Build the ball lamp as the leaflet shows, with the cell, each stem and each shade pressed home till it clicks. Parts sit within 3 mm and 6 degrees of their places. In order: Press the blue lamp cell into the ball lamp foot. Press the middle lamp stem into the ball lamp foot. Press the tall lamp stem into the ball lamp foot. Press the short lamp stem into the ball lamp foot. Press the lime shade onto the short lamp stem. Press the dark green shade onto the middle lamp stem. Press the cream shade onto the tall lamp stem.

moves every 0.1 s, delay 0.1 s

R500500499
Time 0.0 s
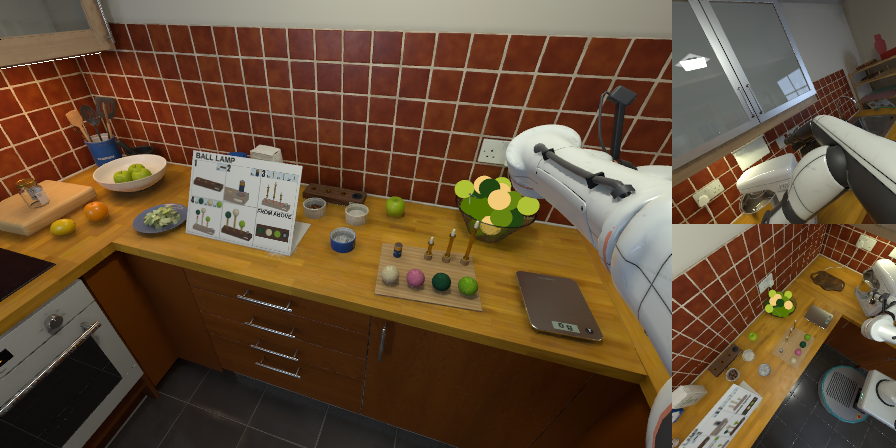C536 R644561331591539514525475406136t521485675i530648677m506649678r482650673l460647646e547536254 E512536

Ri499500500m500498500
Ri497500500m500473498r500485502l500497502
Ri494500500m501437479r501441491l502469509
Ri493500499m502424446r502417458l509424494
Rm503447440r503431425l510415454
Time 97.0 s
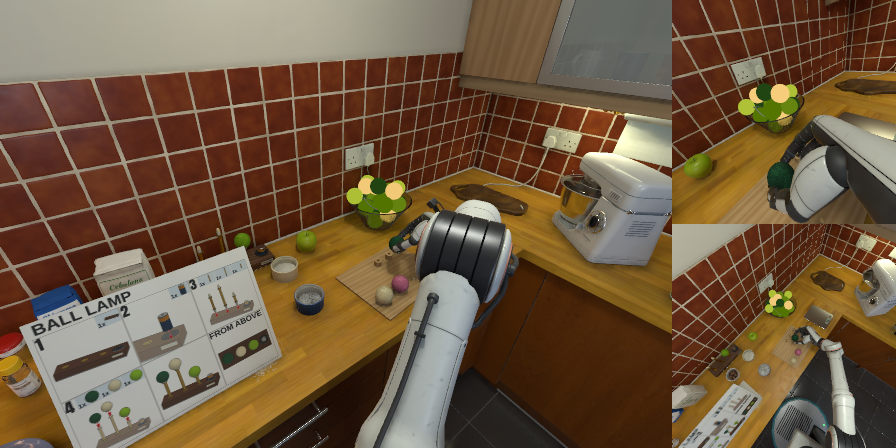C533 R551646457433570523536505593025t522534676i521599678m509562591r486558581l469559573e540562328 E458532

R459468516498508498500
R457470514497508498500i503480495m500501499r499502499
R457472511497507498500
R458474509498507499500
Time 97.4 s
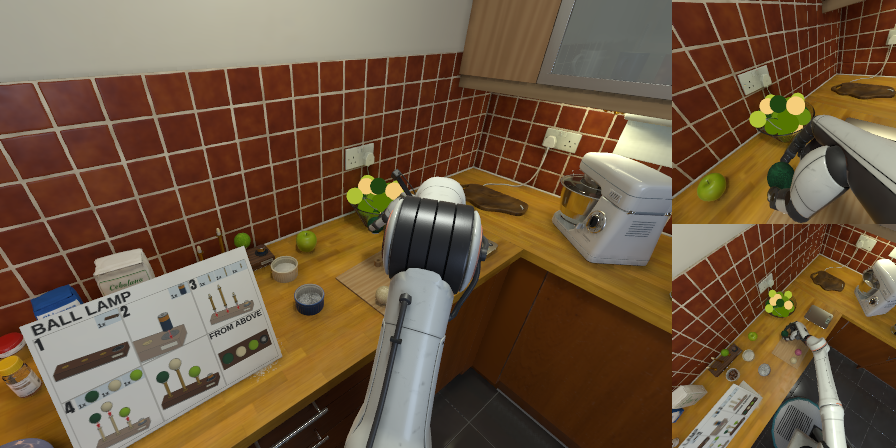C533 R533632464438573528547507588026t522534676i522599678m509564589r486561580l469559572e529555324 E458532

R458477507499507499500
R459480505499506499500
R461483504499506499500
R463484503499506500500
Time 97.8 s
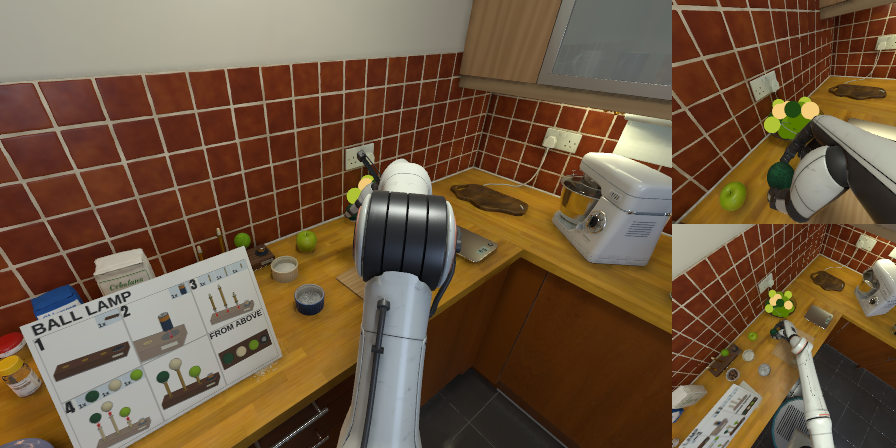C533 R516623468441574532556509582026t522534676i522599678m509564589r486561579l469560572e519550320 E458532

R464486500499505500500
R466488499499505500500
R466490498499505500500
R466491498500505500500
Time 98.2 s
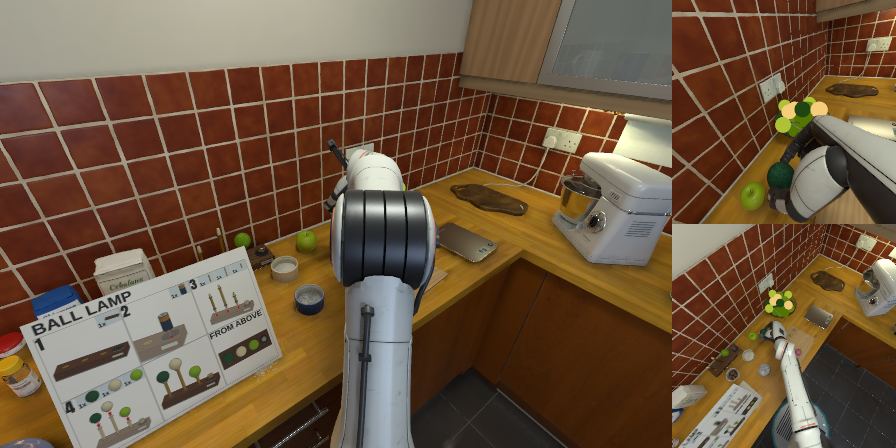C533 R500618469444575536563510577026t522534676i522599678m509564589r486561579l469560572e513548317 E458532

R467492497500505499500
R466493496500506499500
R466494495500506500500
R465496493500506500500
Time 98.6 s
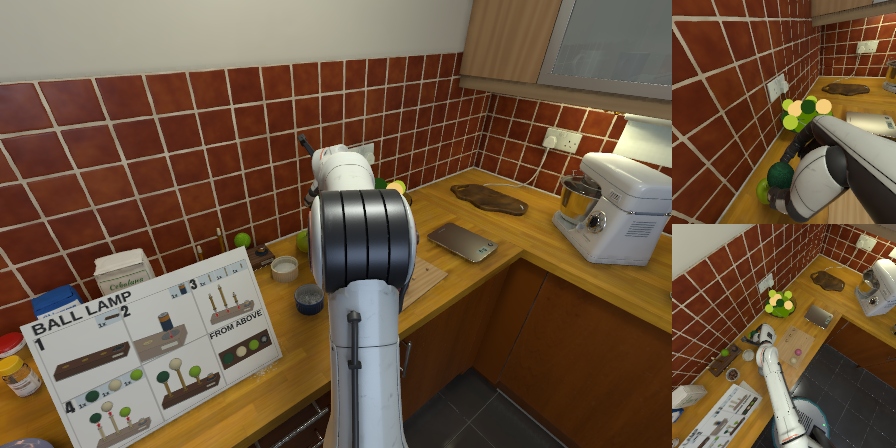C533 R485615468448575541569509572026t522534676i522599678m509564589r486561579l469560572e507547315 E458532

R465498492501506500500
R462499491501507500500
R459500488502508500500
R456501486502509500500
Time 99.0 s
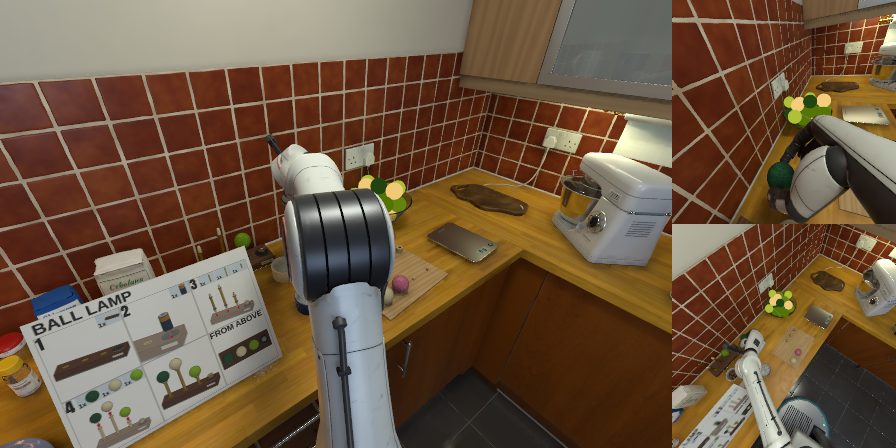C533 R469614466453575547576508564026t522534676i522599678m509564589r486561579l469560572e501547313 E458532

R454504483502509500500
R451506480502510500500
R451509477503511499500
R452511475503512499500
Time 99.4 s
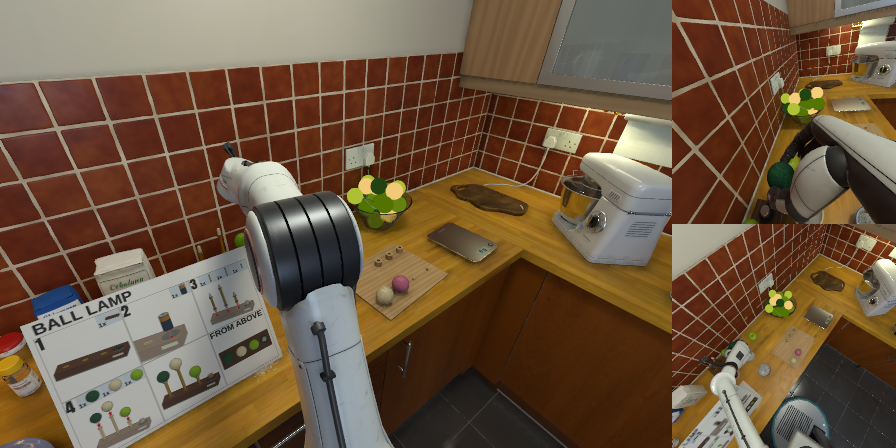C533 R449616459461573556585506552026t522534676i522599678m509564589r486561579l469560572e493547311 E458532

R453513473503512500500
R455516471503512499500
R456517472503512499500
R456519473503512499500
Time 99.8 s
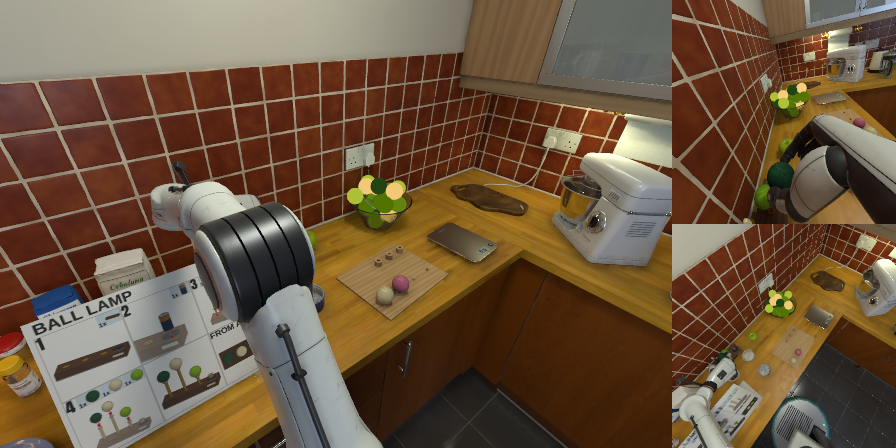C533 R429622447473570566593502536026t522534676i522599678m509564589r486561579l469560572e481551312 E458532

R457520478502510499500
R460519487501508500500
R471515494500505500500
R488508498
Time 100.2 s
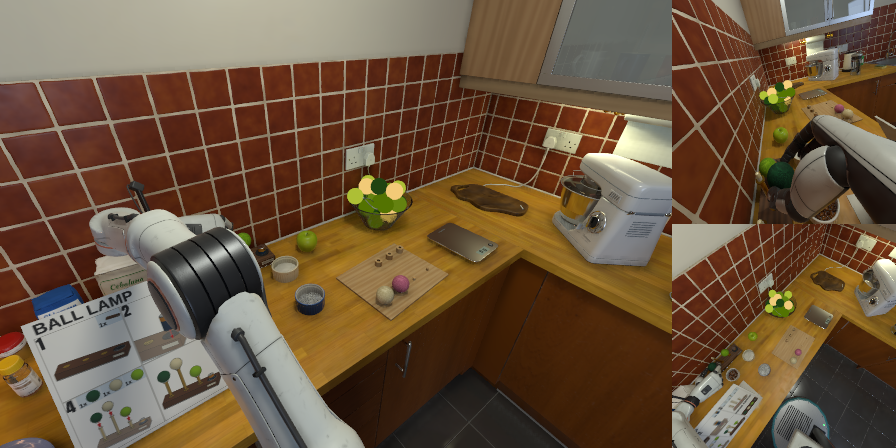C533 R412630440484568571598500522026t522534676i522599678m509564589r486561579l469560572e466562316 E458532

hold
hold
hold
hold
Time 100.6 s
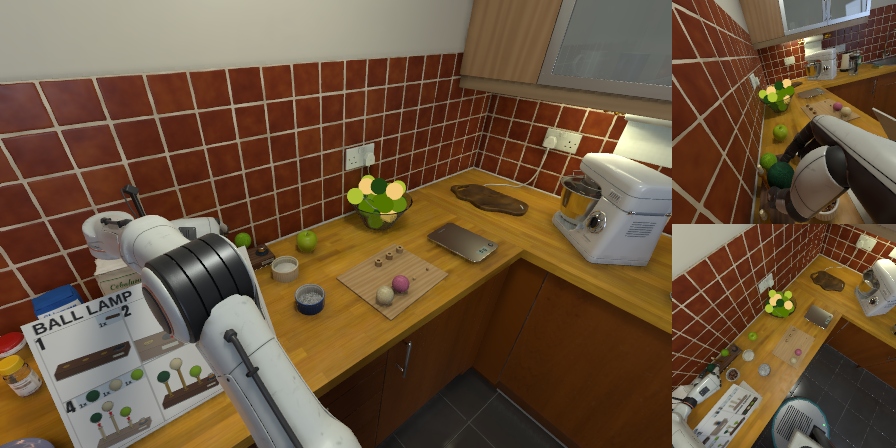C533 R410631440485568571598500521026t522534676i522599678m509564589r486561579l469560572e462564317 E458532

hold
R503499500
R503499501
hold
hold
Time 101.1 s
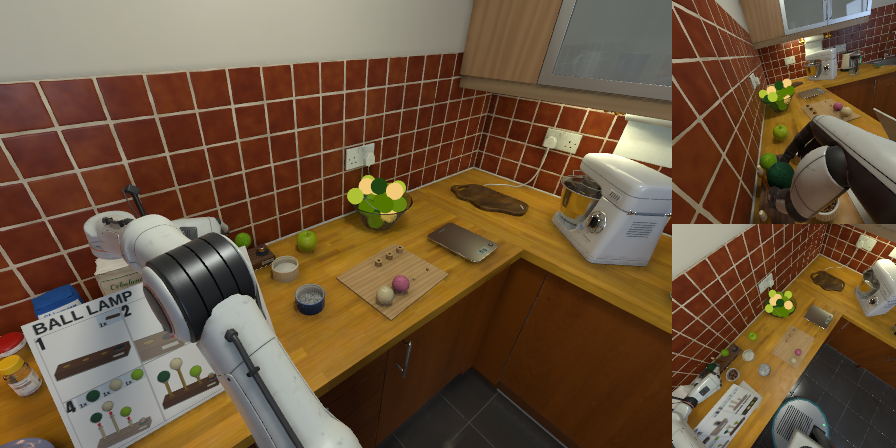C533 R410631440484568571598500522026t522534676i522599678m509564589r486561579l469560572e463564317 E458532

R502499499
hold
R494499503
R483499507
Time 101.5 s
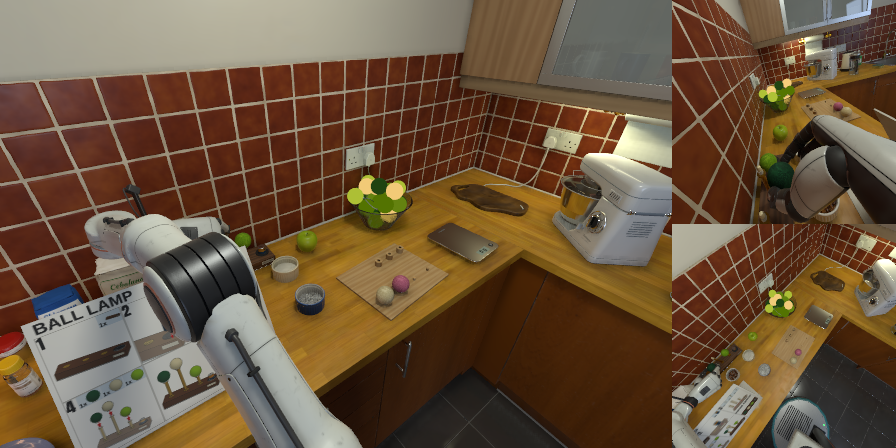C533 R410631440484568571598500522026t522534676i522599678m509564589r486561579l469560572e463564317 E458532

R479500509
R481501508
R485501507
R487501506501500501500
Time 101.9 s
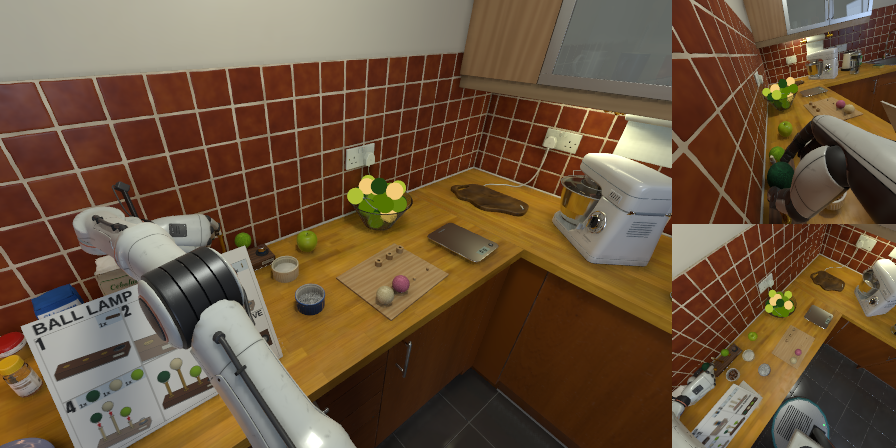C533 R402632444485569571598500521026t522534676i522599678m509564589r486561579l469560572e457572320 E458532

R490503505
R494505503
R498506501
R500506500
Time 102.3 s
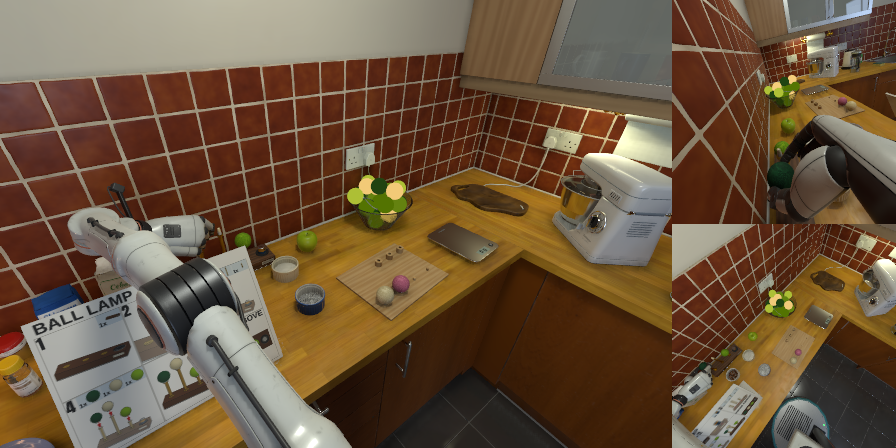C533 R398633446485568571598500521026t522534676i522599678m509564589r486561579l469560572e453579323 E458532

R501506500
R501505500
hold
R502500499
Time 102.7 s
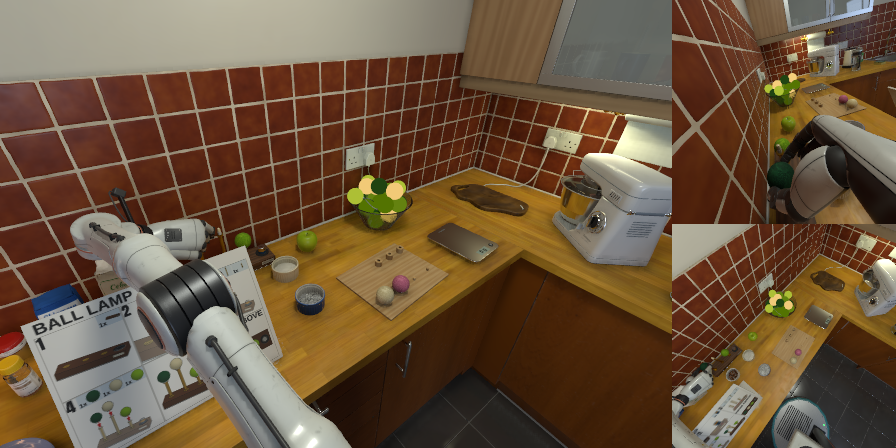C533 R397636446484568571598500521026t522534676i522599678m509564589r486561579l469560572e453580323 E458532

hold
hold
R501503500
R501508500t502526493i503475493
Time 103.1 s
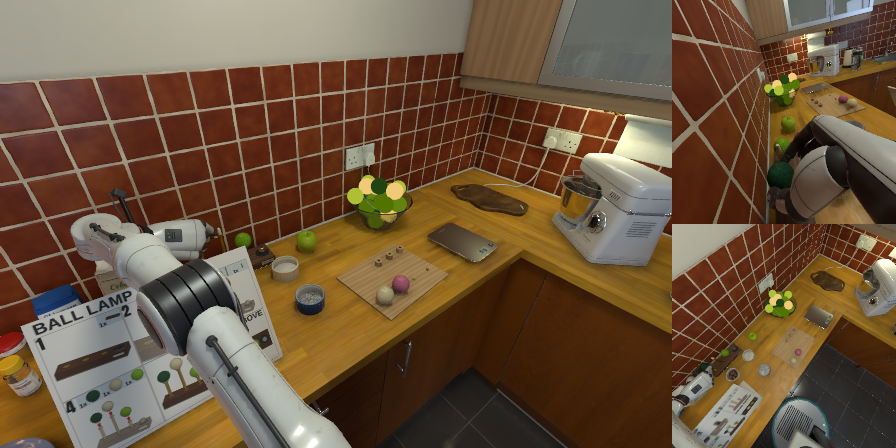C533 R397636446484568572598500521026t522534676i522599678m509564589r486561579l469560572e453579323 E458532

R501511500t502528492i503473492
R501510499t502530492i503471492
R502510499
R502511499
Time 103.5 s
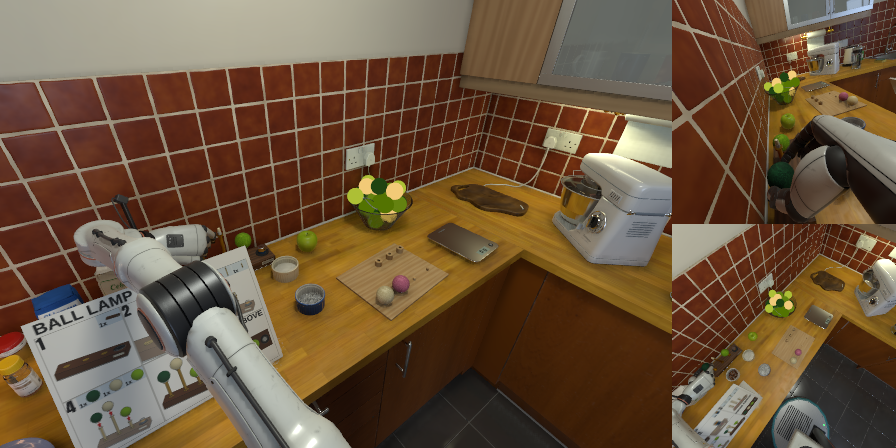C533 R397640446484568572598500521025t522535676i521598677m509564589r486561579l469560572e452580324 E458532

R501516500
R501519500
hold
R501518501
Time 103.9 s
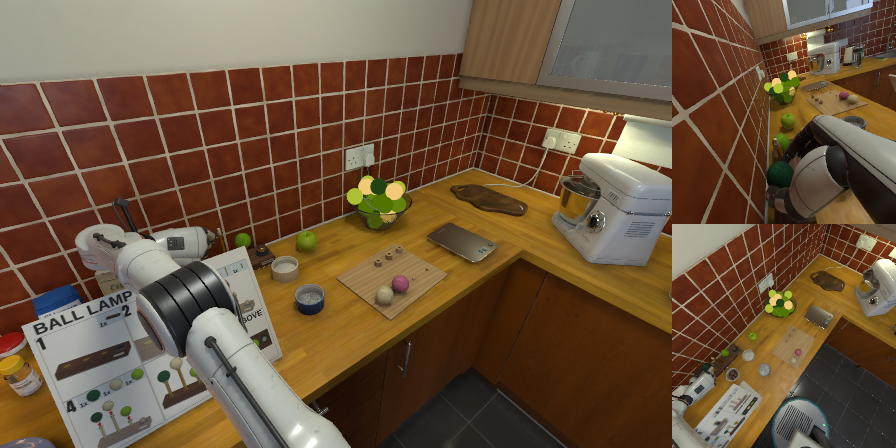C532 R397641447484567573598500521025t525535676i522598677m509564589r486561579l469560572e452581324 E458532

hold
hold
R501511501
R501505501
R501499501
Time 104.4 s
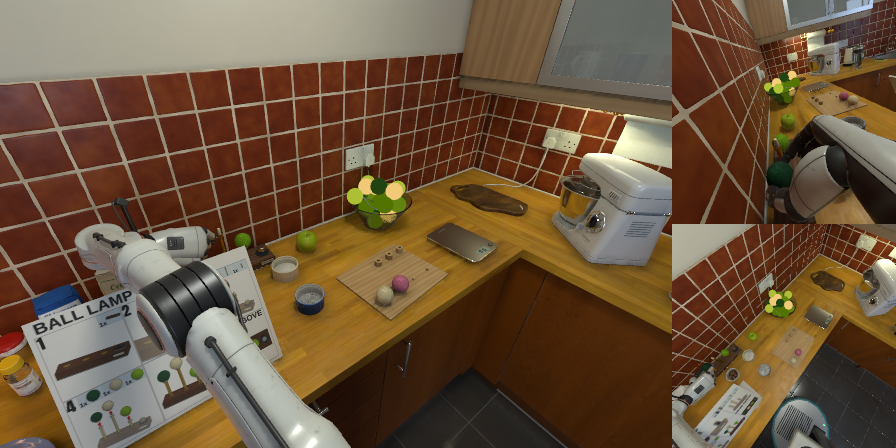C532 R397641447484567572598500521025t525534676i522597677m509564589r486561579l469560572e452580324 E458532

R501495501
R501494500
hold
Rt503530492
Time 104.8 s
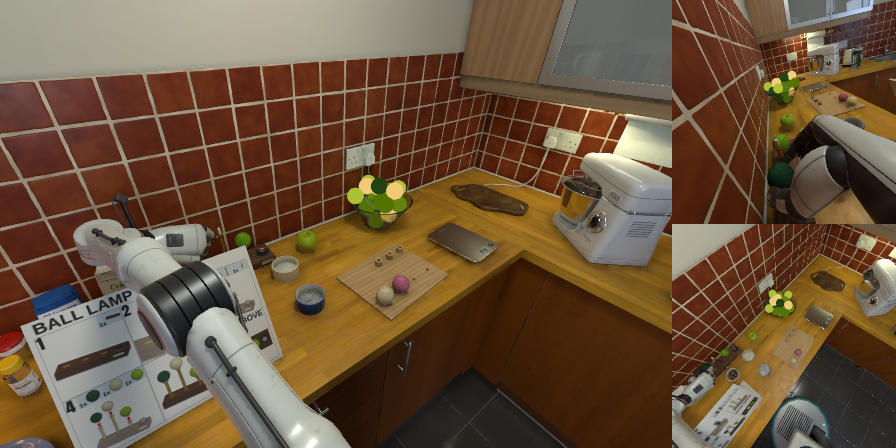C533 R397640446485568571598500521025t521534676i521598678m509564589r486561579l469560572e452581323 E458532

hold
Rt503523494i504478494
Rt501508499i501492499
R501497499t500499500i500501500
Rt500499500i500501500
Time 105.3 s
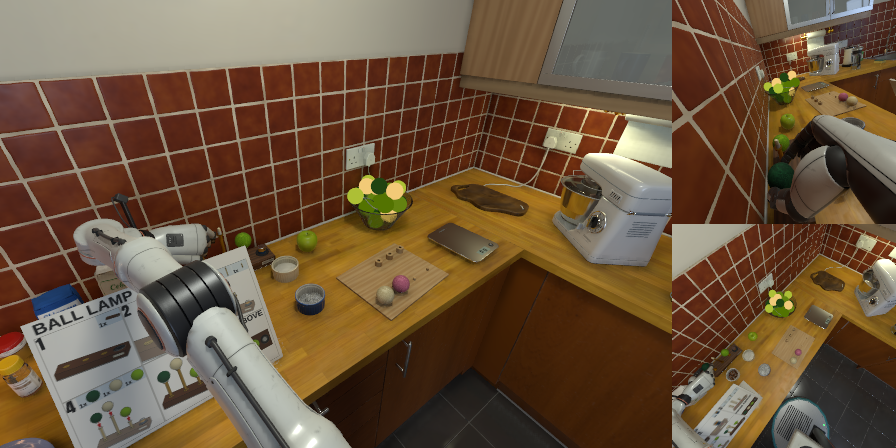C533 R397640446484568571598500521027t521533677i520599678m509564589r486561579l469560572e453580323 E458532

Rt501499500i500501500
Rt501499500i500501500
R502501500t501495500i500505500m500499503r500499502l500499502
Rt501489500i501511500m500499508l500500504
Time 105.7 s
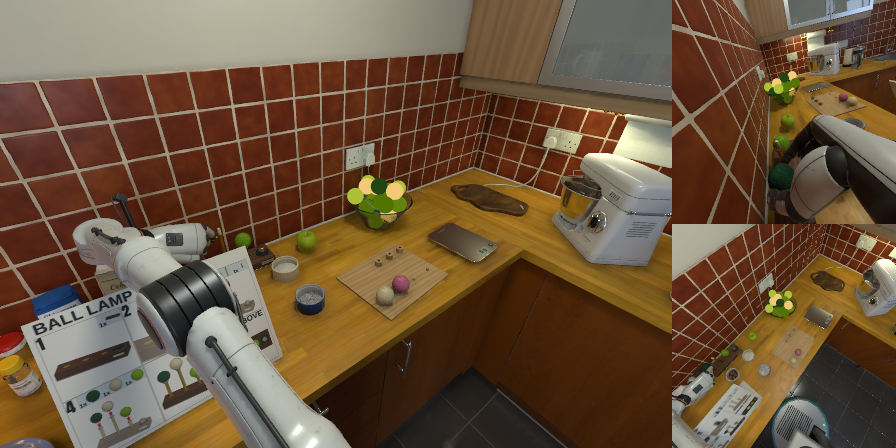C533 R397639446484568572598500521030t521531677i520601678m509564589r486561579l469559572e453580323 E458532

Rt500491500i501509500m500499508r500497508l500498505
Rt500496500i501504500m500500509r500498506l502497508
Rm500499508
Rm500499507r500500503l500500504
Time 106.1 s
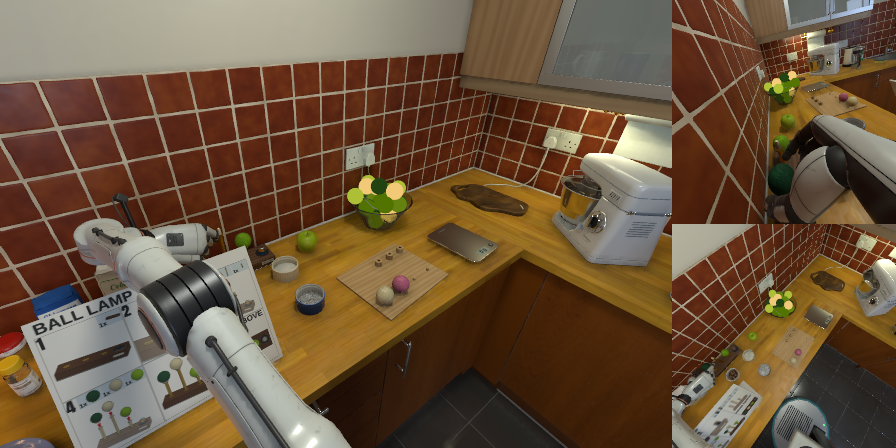C533 R397640446484568572598500521043t521522677i521610678m509563600r486558587l469556580e453580324 E458532

Rr500500503l500500503
R501500499r500500503
Rr500500503
Rr500500503
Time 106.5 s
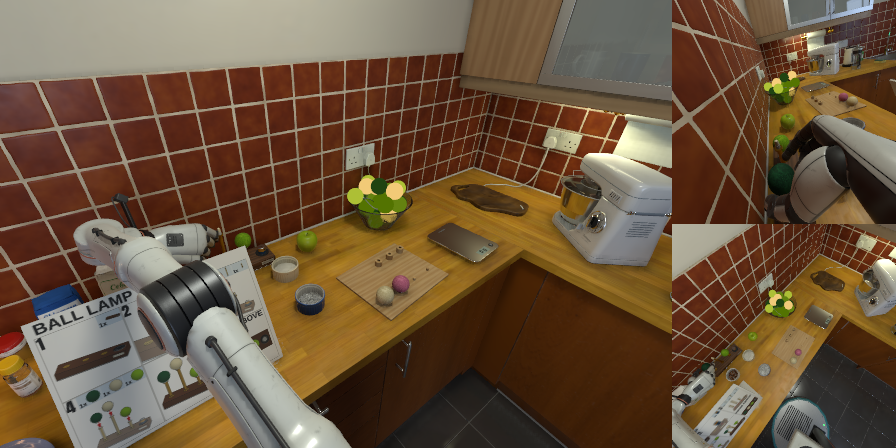C533 R397640446484568571598500521042t522522677i522610678m509562605r486558591l469556584e453580323 E458532

hold
R502493497r500499502
R504485493
R507476491500501500500
R513472491499503499500
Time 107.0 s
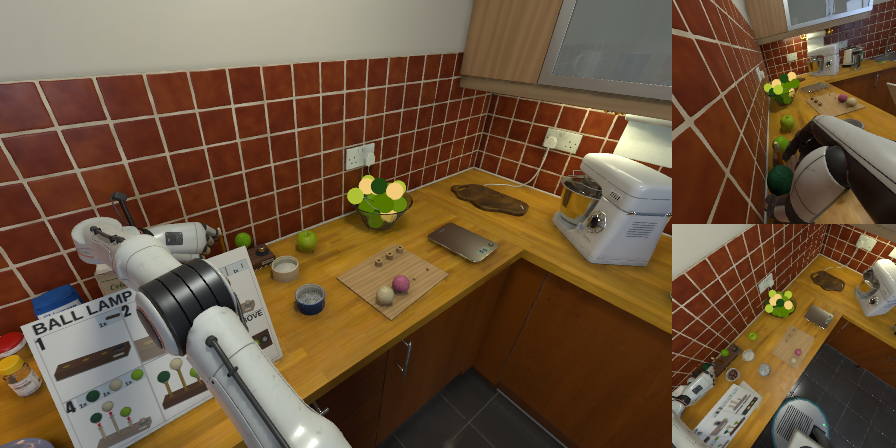C533 R398637445484568572598500521042t521522677i522610678m509562605r486557594l469556584e454578322 E458532

R526471496498505499500
R538472501497508500500
R547476506497510500500
R548482507497510500500
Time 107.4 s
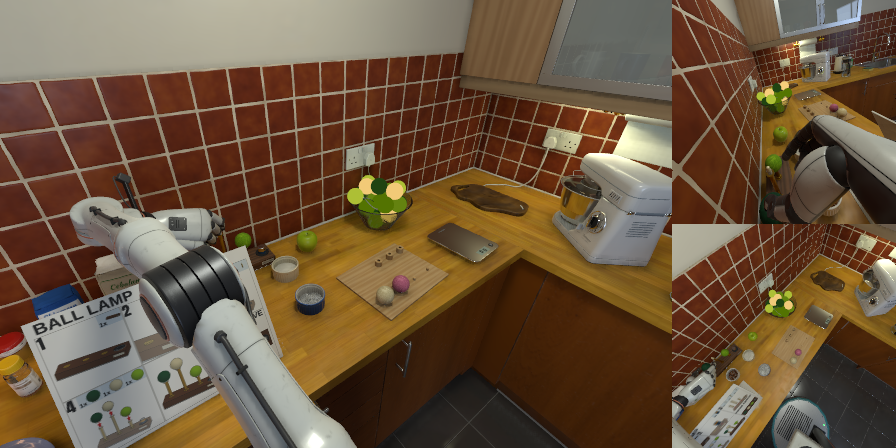C533 R409625443490570571599500514042t521522677i522610678m509562605r486557594l469556584e459571321 E458532

R551486507497511499500
R552487505497512499500
R552490503498512500500
R554493500498513500500
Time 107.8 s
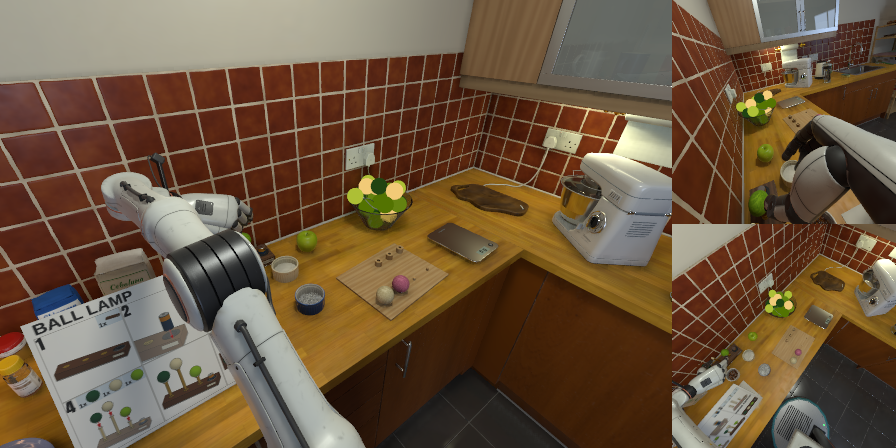C533 R430618446501573569600500499042t521522677i522610678m509562605r486557594l469556584e466566322 E458532

R554497496498513500500
R553499494499512499500
R552503491499512499500
R551506488499513500500
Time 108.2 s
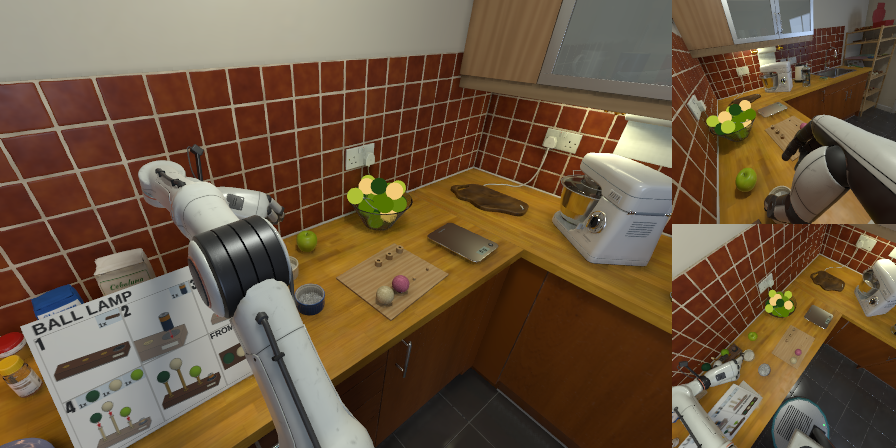C533 R454617444512574566598501481042t521522677i522610678m509562605r486557594l469556584e474561322 E458532

R551510486499513500500
R549513484499512499500
R548516482499512499500
R546516481499512499500
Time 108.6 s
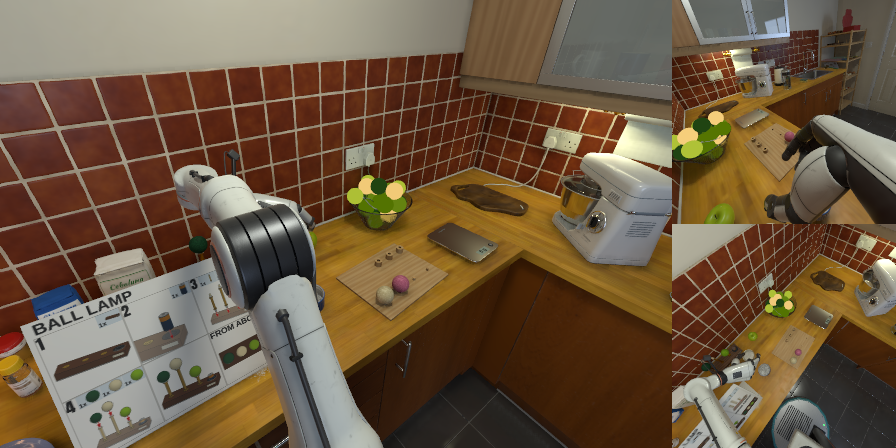C533 R476621438523575562593501464042t521523677i522610678m509562605r486557594l469556584e482556320 E458532

R545517480499513499500
R545519479499512500500
R544519478500512500500
R544519478500512500500
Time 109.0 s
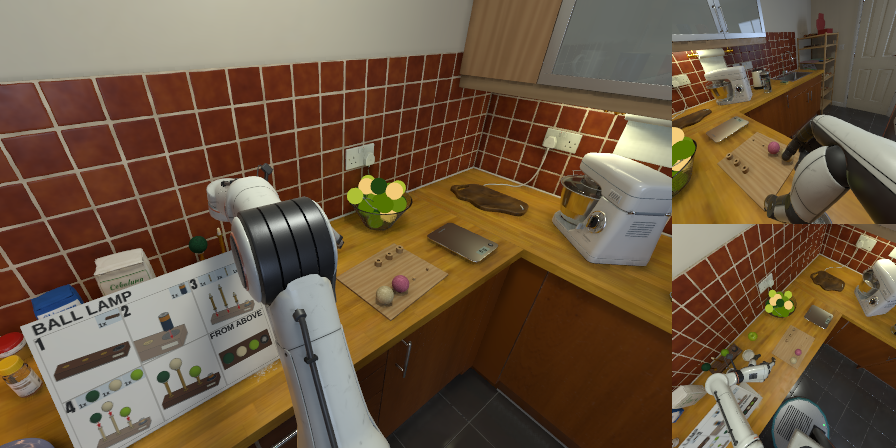C533 R497629429534575557586501449042t521523677i522610678m509562605r486557594l469556584e488552318 E458532

R544520479499512500500
R544521479498512500500
R544523481499511499500
R542526484499510500500
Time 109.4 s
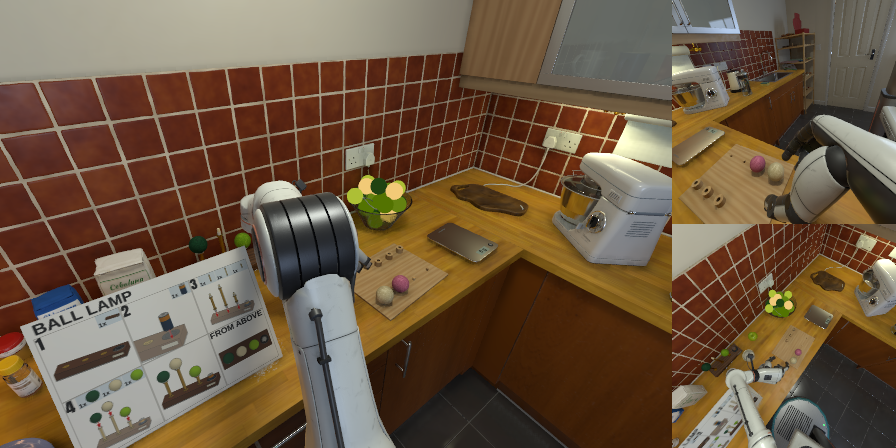C533 R516638420542575550576501435042t521523677i522610678m509562605r486557594l469556584e494551318 E458532

R535530490499508500500
R527530496499505500500
R515520498499503500500
R505506499
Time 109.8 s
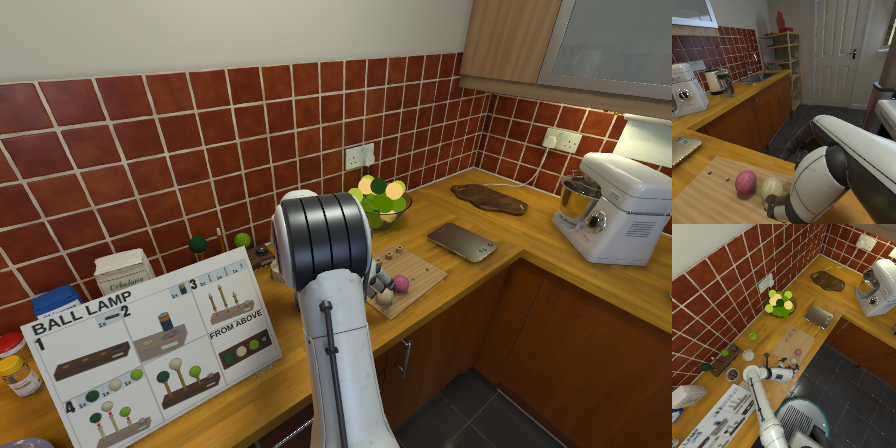C533 R532651415548575545568500427042t521523677i522610678m509562605r486557594l469556584e497553323 E458532

hold
hold
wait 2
R500499498
R499499498
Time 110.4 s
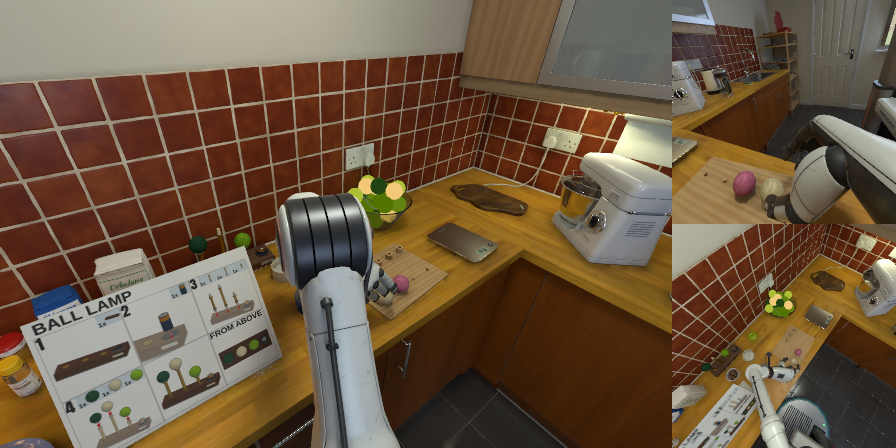C533 R533653415548576544567500426042t521523677i522610678m509562605r486557594l469556584e497553324 E458532

hold
hold
hold
R504511503
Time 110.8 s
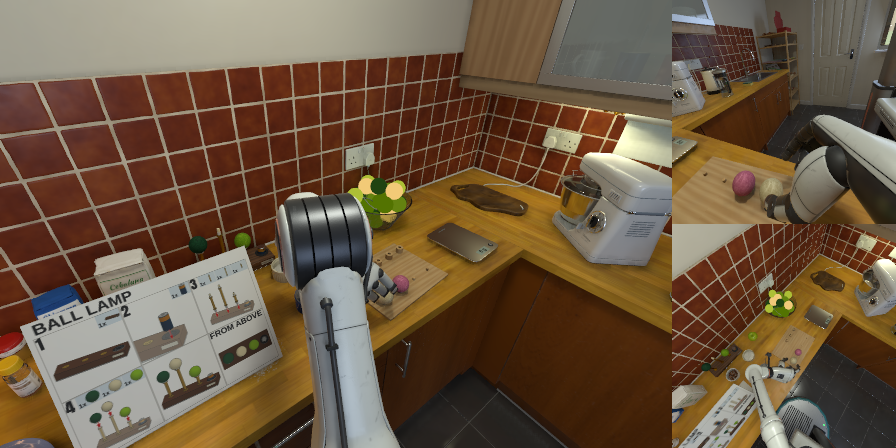C533 R533653415548576544567500426042t521523677i522610678m509562605r486557594l469556584e497553324 E458532

R508522506
R509525507
R508521506
R506517505
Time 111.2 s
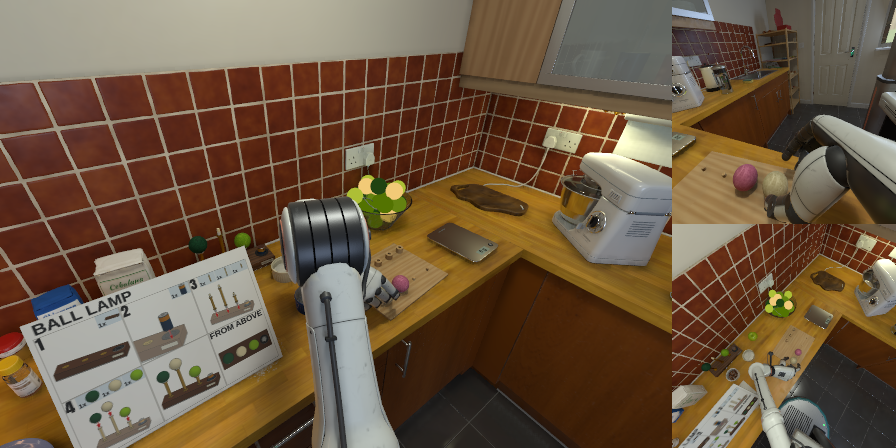C533 R536662418549576544567500426042t521523677i522610678m509562605r486557594l469556584e497557329 E458532

R505514504
R504511503501499500500
R504509501
R503504500
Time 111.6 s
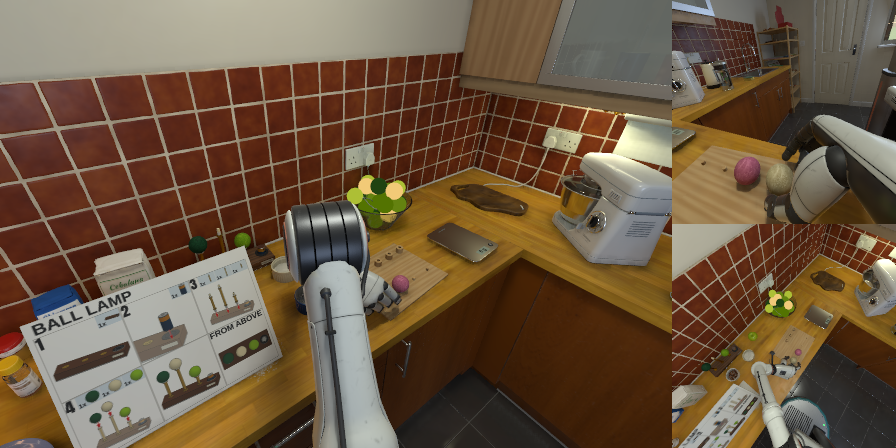C533 R538668420549575544567500426042t521523677i522610678m509562605r486557594l469556584e497561333 E458532

hold
hold
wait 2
Rt500506500i500495500
hold
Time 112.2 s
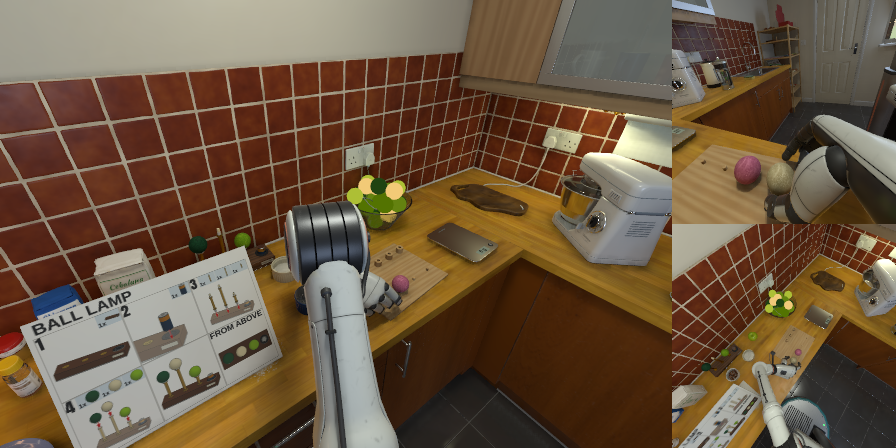C533 R538669420548575544567500426042t521523677i522610678m509562605r486557594l469556584e498561333 E458532

Rt500506500i500495500
Rt500505500i500495500
Rt500505500i500495500
Rt500505500i500495500
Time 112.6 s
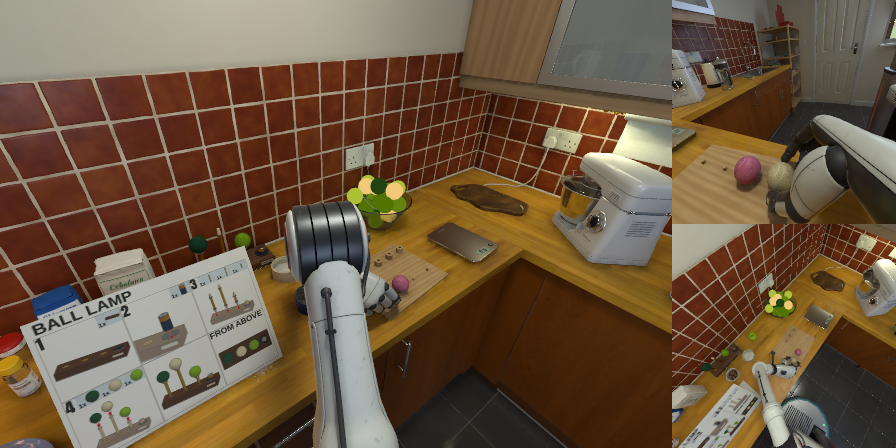C533 R538669420548575544568500426031t522530677i522603678m509562605r486557594l469556584e498561333 E458532

Rt500499500i500495500
Rt500504499i500495499r500500499
Rt501513497i501488497m500500497r500501496l501500497
Rt501522495i502482495m500499495r500500496l501501496
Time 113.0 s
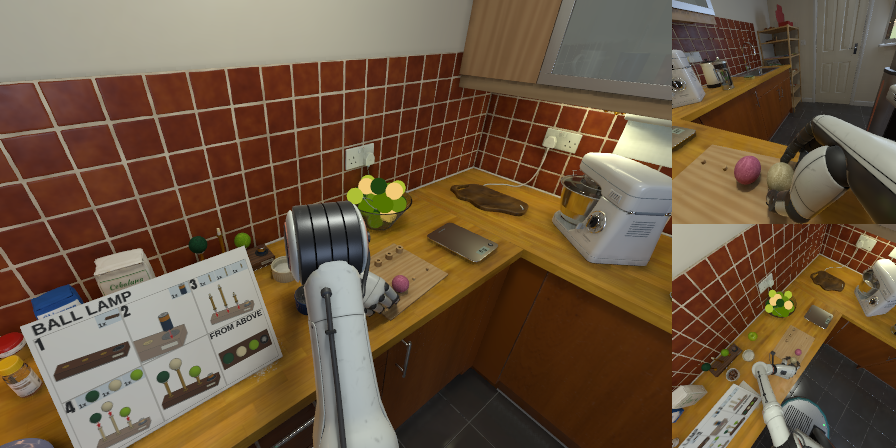C533 R538669420548575544567500426029t522530677i522600678m509562605r486557594l469556584e498561333 E458532

R499495499t501523495i502481495r500500496
R499488499i502481495m500500495r500500496l501501497
R495481501500498500500m500500495r500500496l501501497
R488477503500496501500m500500496r500501496l501501497
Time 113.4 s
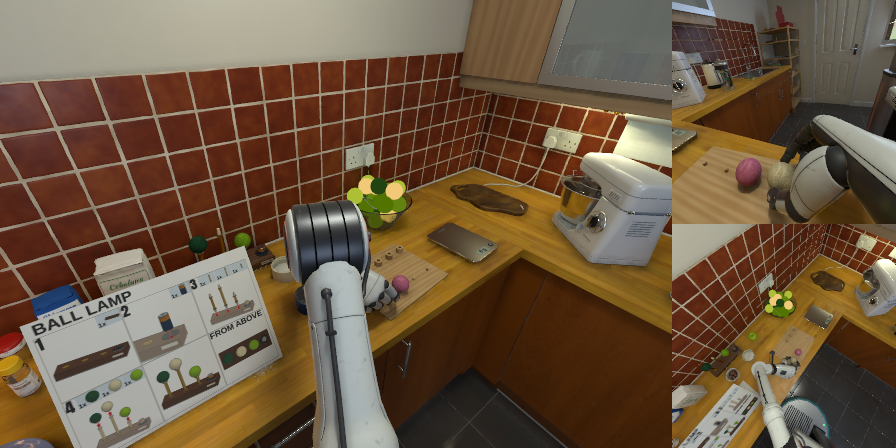C533 R538666420548575545568500426025t522533676i522599677m509562598r486557588l470557579e498560332 E458532

R478473505500493501500m500500496r500501496l500501497
R469470508500490501500m500500496r500501496l500501497
R464470509500489501500
R461471510500488501500m500501497r499501497l500501497
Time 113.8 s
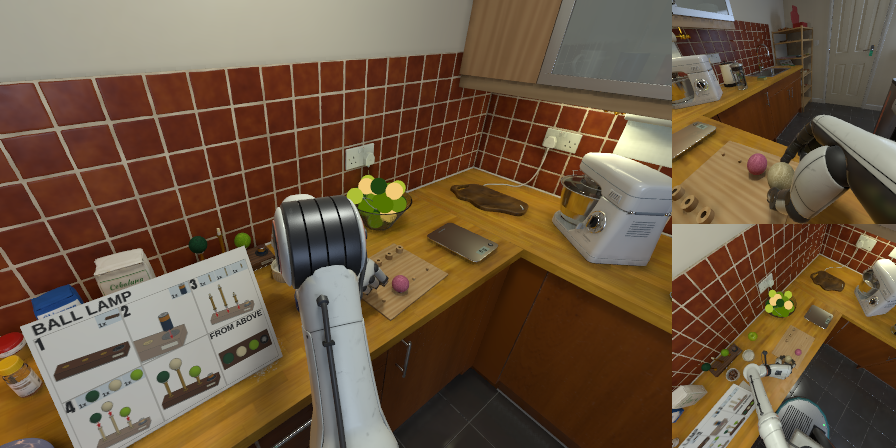C533 R526654424541576550576501436025t521533676i521598677m509561593r486558583l470559575e496555326 E458532

R460472511500487501500
R460473511500487501500m500502498r499502498
R459473511500487500500
R458474511501487500500
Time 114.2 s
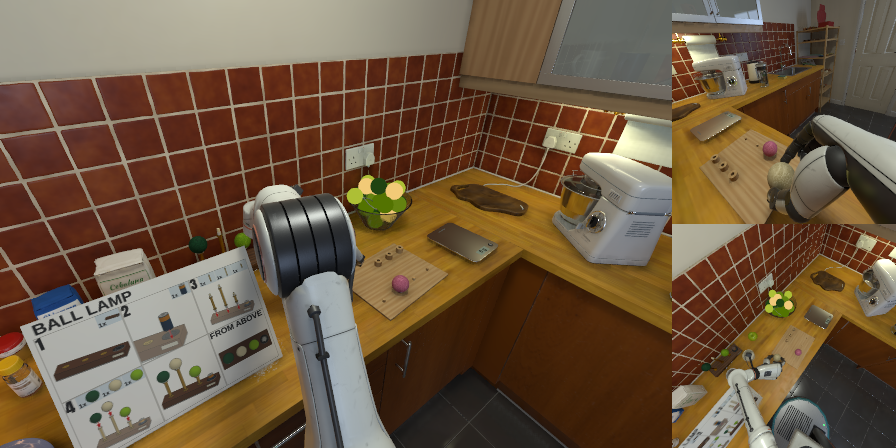C533 R508641430530577556587501451026t521533676i521598677m509563590r485559580l469560573e492552320 E458532

R457476511501488500500m500501499r500502499
R457477511501488500500
R456479511501488500500
R455481512501488500500
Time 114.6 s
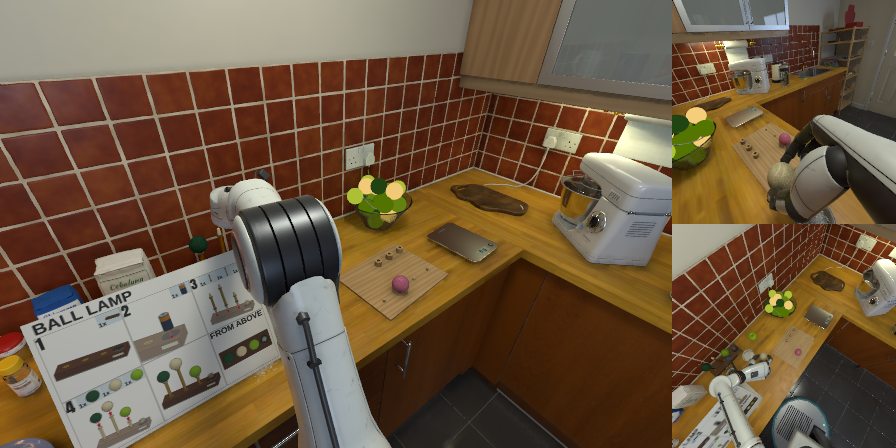C533 R488631436520577561595501468027t521533676i521598677m509564589r486561580l469560572e488551317 E458532

R455484512501488500500
R455485512501488500500
R454486512501487500500
R454487512501487500500
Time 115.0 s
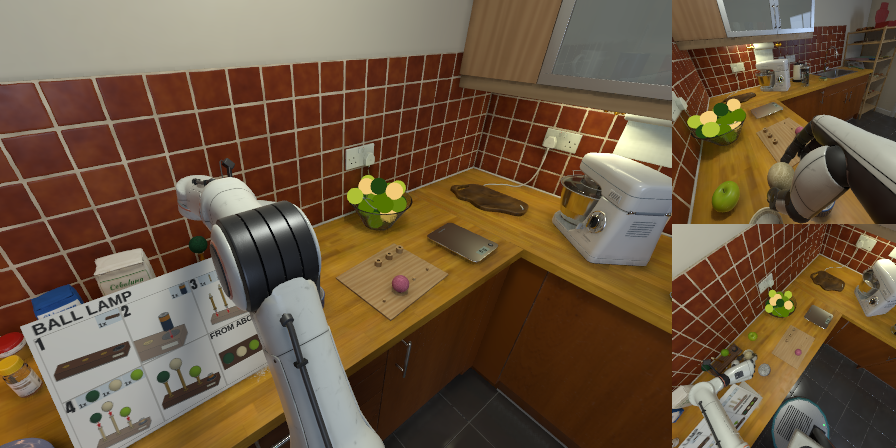C533 R466624441509577564599500486027t521533676i521598677m509564589r486561580l469560572e482553317 E458532

R454488513501487500500
R454488513501486501500
R453489513501486501500
R454490513502486501500
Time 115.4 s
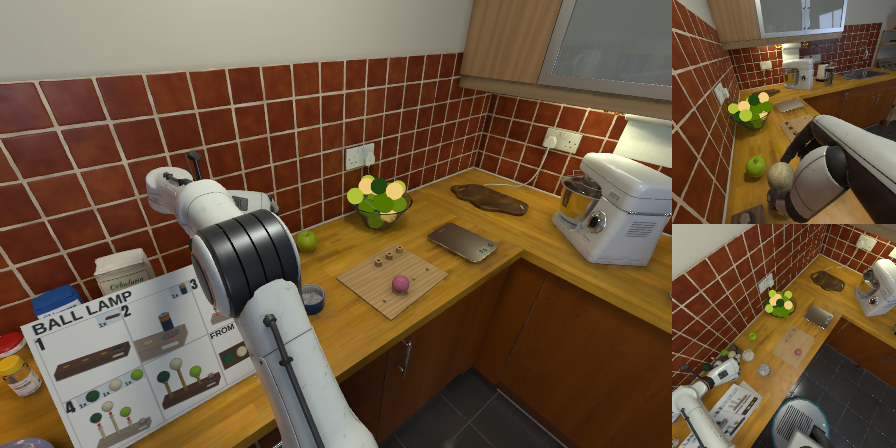C533 R445619448497576564600499505027t521533676i521598677m509564589r486561580l469560572e476557319 E458532

R455495513501488501500
R458499511501491501500
R470502507501495501500
R488501503
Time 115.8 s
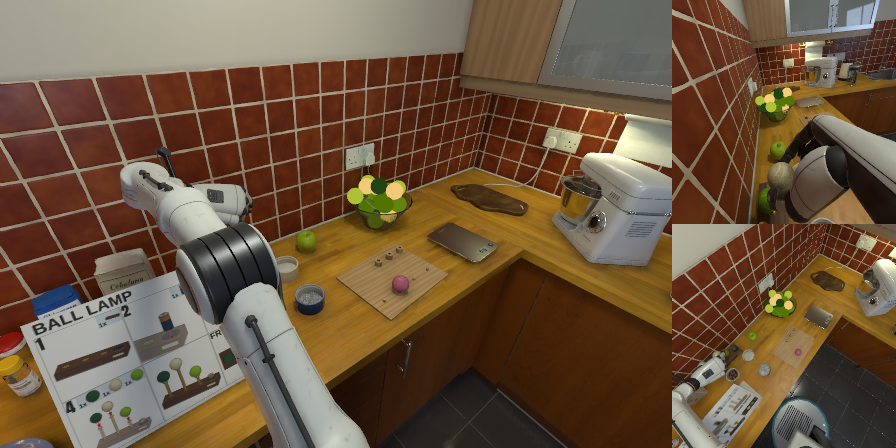C533 R425618453488576564598499520027t521533676i521598677m509564589r486561580l469560572e469564322 E458532

hold
R502499500501499501500
hold
hold
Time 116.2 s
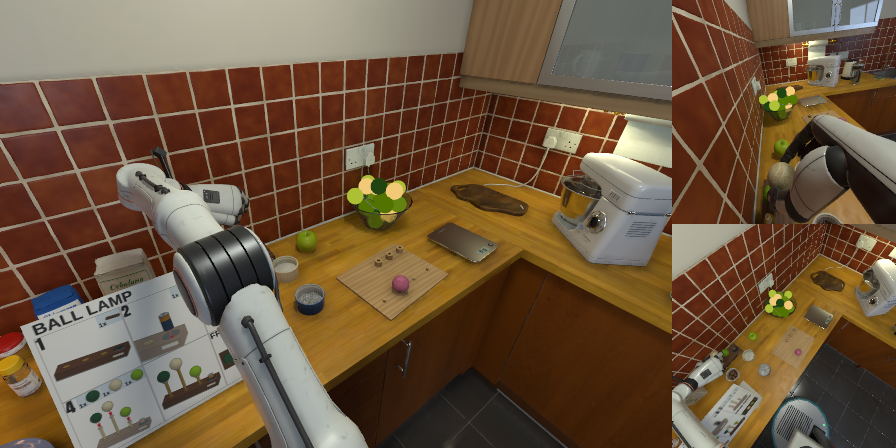C533 R423618453486576564598500521027t521533676i521598677m509564589r486561580l469560572e467566323 E458532

hold
hold
R502499499
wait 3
R490499502
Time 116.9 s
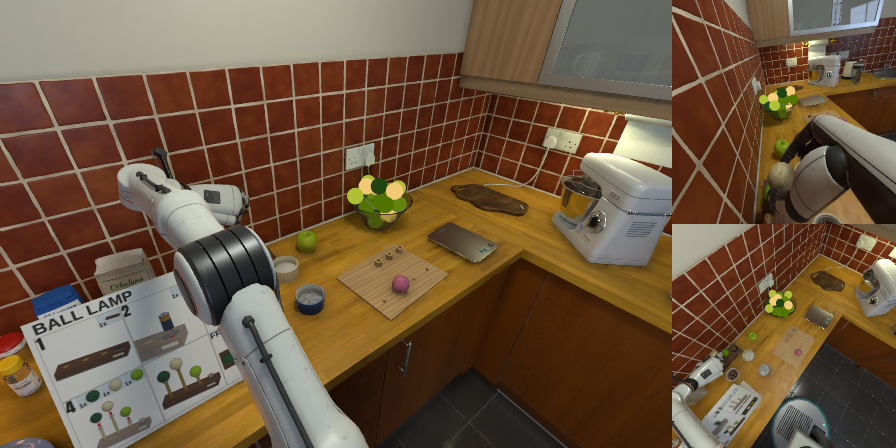C533 R423618453486575564598500521027t521533676i521598677m509564589r486561580l469560572e468565323 E458532

R480500505
R477503505
R482504504
R487506502
